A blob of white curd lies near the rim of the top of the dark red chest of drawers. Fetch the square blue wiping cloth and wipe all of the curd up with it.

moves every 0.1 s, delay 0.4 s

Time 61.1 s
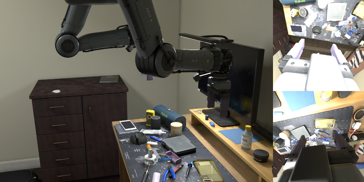C516 R580598507500600500521500402094e515533445 L513576566500600500521500402094e429532535

hold
R500503500 L500503500
R500510500e500509500 L500510500e500509500
R500517500e500518500 L500518500e500518500
R500523500e500522500 L499523500e500522499
R500524500e500521500 L500524500e500521499
R500523500e500520500 L500523500e500520500
R500518500e500520500 L500517500e500520501
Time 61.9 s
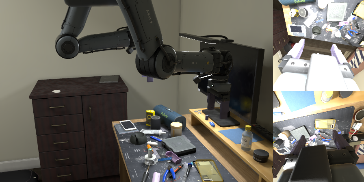C516 R580601507500600500521500402094e515534445 L513580567500600500521500402094e429533535

R500509500e499517499 L500509500e500517502
R500502500
hold
hold
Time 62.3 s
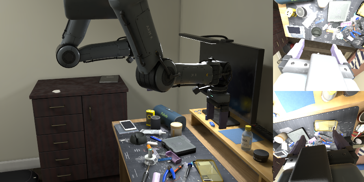C516 R580612507500600500521500402094e515544445 L513590566500600500521500402094e429543535

hold
R499500497 L503501498500500500495
R496497481 L520505491500500497500
R492495462 L538508483501500495491
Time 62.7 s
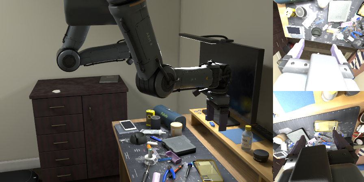C516 R580613507500600500521500402094e515548445 L513591567500600500521500402094e429547535

R490495453 L546509478501500494500
R489494454 L547509479501500494495
R489494456 L547509479501500493500
R489494455 L547509479501500493495
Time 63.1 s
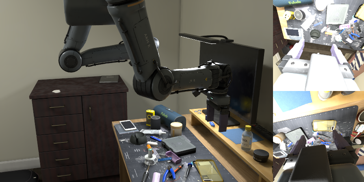C516 R579612502500600500521500402094e513549442 L519592564503600500521500402089e431548536

R490494454 L547510479501500494500
R490493455 L548510480501500494495
R490493455 L548511481501500493500
R489494455 L547514482501500493496
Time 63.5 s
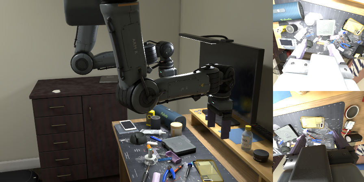C516 R575609481500600500521500402094e502554430 L540597555512599502521500402075e443552543

R489494455 L546517483501500494500
R490494455 L546518485501500495495
R490494455 L545520487500500496500
R490494459 L544523488500500496496
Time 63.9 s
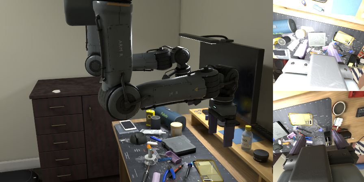C516 R570606460500600500521500402094e490555423 L561602547521598505521500402066e458555547

R494496475 L544524489500500496500
R498499492 L544524491501500496495
L545524491501500496500
L541523490500501496500
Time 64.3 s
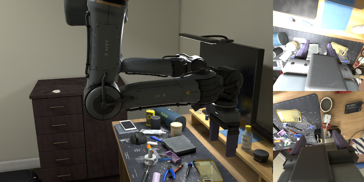C516 R566603440500600500521500402094e479554421 L581610541527596506521500402057e474554544

L524514493
L507504498
L499501500
hold
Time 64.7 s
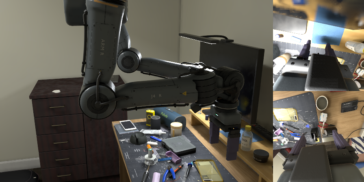C516 R565602436500600500521500402094e476554422 L601621537532594507521500402052e493550539

L501502500
L506513501
L510523501
L510522500
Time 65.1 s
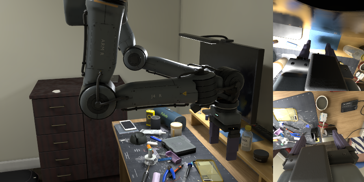C516 R565602436500600500521500402094e476554422 L605624536533594507521500402052e500547538

L506518500
L503514500
L501511501
L500506500
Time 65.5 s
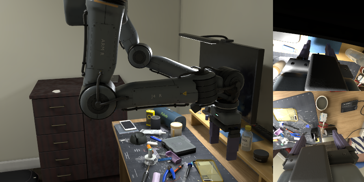C516 R565602436500600500521500402094e476554422 L608630536533594507521500402052e505545537

hold
L497506500
hold
L497506500500500500490
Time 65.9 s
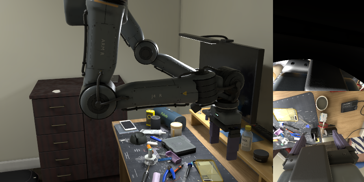C516 R565602436500600500521500402094e476554422 L610635537534594507521500402052e511541537

L496505500500500500490
L496505500500500501490
L495505500
L494505499500500501490
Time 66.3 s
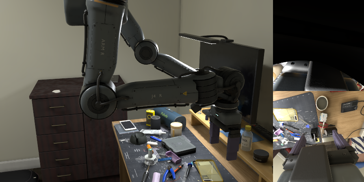C516 R565602436500600500521500402094e476554422 L610635537534594507521500402052e511541537

L494505499500500500490
L494505500499500500490
L494505500499500501490
L494505500500500501490
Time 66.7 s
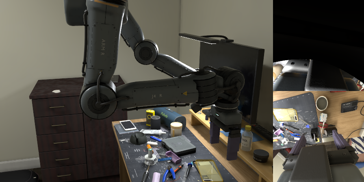C516 R565602436500600500521500402094e476554422 L610635536534594507521500402036e511541537

L494505499500500501490
L495505499500500501493
L496505500500500501494
hold
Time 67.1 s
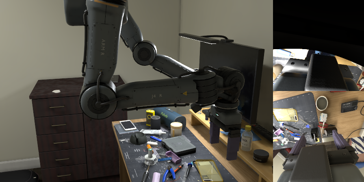C516 R565602436500600500521500402094e476554422 L609635536534594507521500402016e509542537

L496505502500500501495
L495503501
L490491501
L485478499
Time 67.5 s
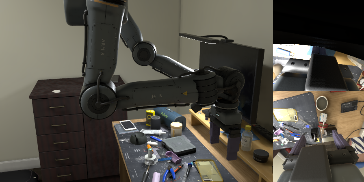C516 R565602436500600500521500402094e476554422 L609635536534594507520500402005e509542537

L484470498
L484469497
L478471496500501501500
L471473496500502502500
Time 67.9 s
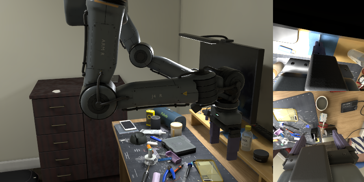C516 R565602436500600500521500402094e476554422 L606632536534594507521500402002e506544537

L463475495500503502500
L457478494500504503500
L453482495500505503500
L453485496500506503500
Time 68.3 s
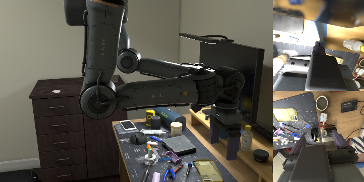C516 R565602436500600500521500402094e476554422 L597618534533594506519500402002e492550538

L451488497500508504500
L450490498500509505500
L449493498500510506500
L449495499500510506500
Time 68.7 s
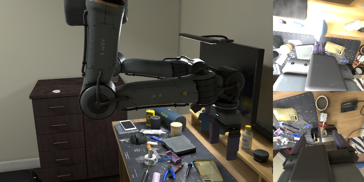C516 R565602436500600500521500402094e476554422 L578609532530595504513500401002e475554543

L449495500500510506500
L449496500500510506500
L450496500500510506500
L453496500500509505500
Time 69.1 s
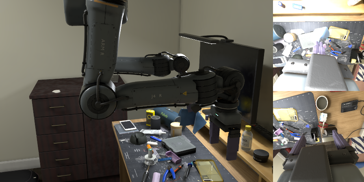C516 R565602436500600500521500402094e476554422 L557605531524597501499501400002e457554546

L471498501500506503500
hold
hold
L501500499
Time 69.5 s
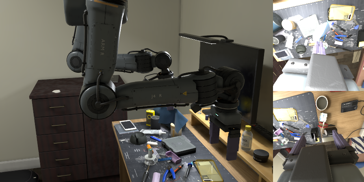C516 R565602436500600500521500402094e476554422 L534603530516599497484500401002e439551547

hold
hold
hold
hold
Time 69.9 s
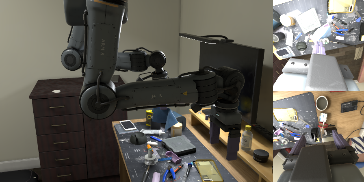C516 R565602436500600500521500402094e476554422 L530603530514599497481500402002e433549547

hold
hold
hold
B500501500
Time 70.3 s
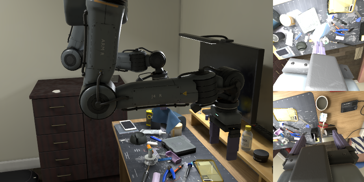C516 R565602436500600500521500402094e476554422 L529603530514599497481500402002e433548547

B499504502
B497509505
B496516507
B495522510
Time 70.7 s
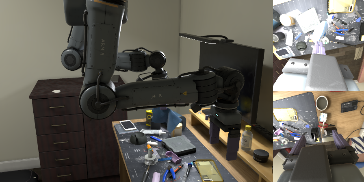C516 R565602436500600500521500402094e476554422 L529603530514599497481500402002e433549547

B493527512
B491531515
B490537517
B489542519
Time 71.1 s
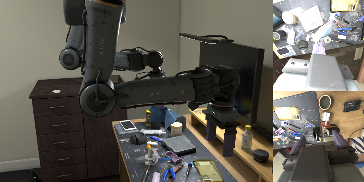C516 R563602442500600500523500403094e475554426 L526603536514599497483500402002e430549551

B488546521
B487550524
B485553525
B484557527
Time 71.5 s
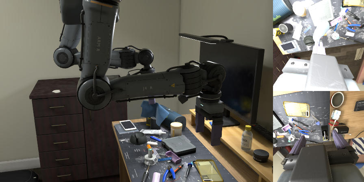C516 R558602461500600500527500404094e471554439 L516603552514599498487500401002e420549562

B483560528
B483563529
R500500500 B482565530
B481567532
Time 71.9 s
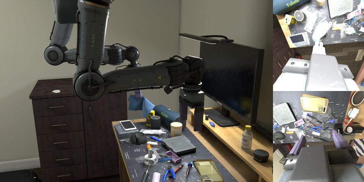C516 R548602489500600500534500406094e463554459 L500603577514599499495500400002e404549578

B481568532
B481569532
B480569532
B480569533
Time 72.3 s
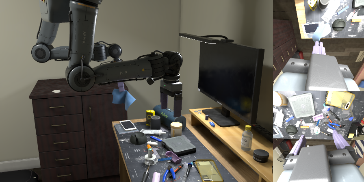C516 R533602522500600500543500410094e451554484 L476603605514599500504500400002e381549597

B481569533
B481568532
B481566531
B482564530
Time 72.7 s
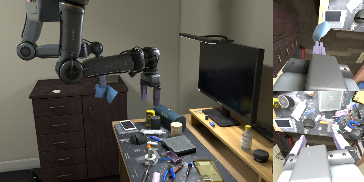C516 R513602556500600500552500414094e435554510 L448603634514599502514500401002e355549616

B483562529
B484559527
B485556526
B486553525
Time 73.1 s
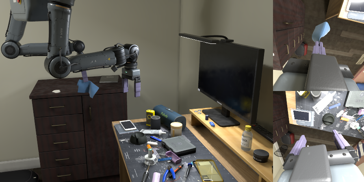C516 R490602588500600500560500420094e417554535 L418603658514599503524499403002e326549631

B487549523
B488544521
B489540519
B490535516
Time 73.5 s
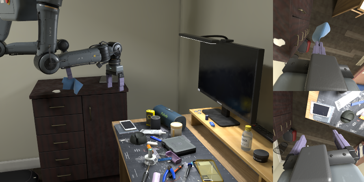C516 R468602613500600500567500425094e399554554 L390603677514599504532500405002e301548643

B492530514
B494525512
B495520509
B496514506
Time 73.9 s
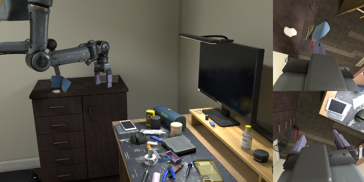C516 R450602630500600500571500430094e385554568 L368603689513599505538500407002e280548650

B498509504
hold
hold
hold
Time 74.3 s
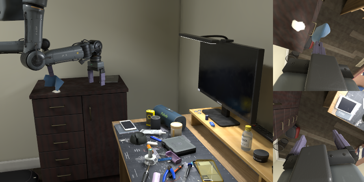C516 R440602639500600500573500432094e376554575 L356603696513599505541500409002e269548653

hold
hold
hold
hold
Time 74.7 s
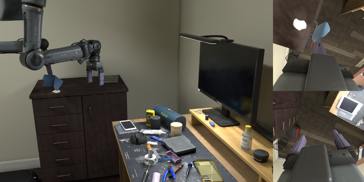C516 R439602640500600500574500432094e374554577 L355603696513599505541500409002e266548654

hold
hold
hold
hold
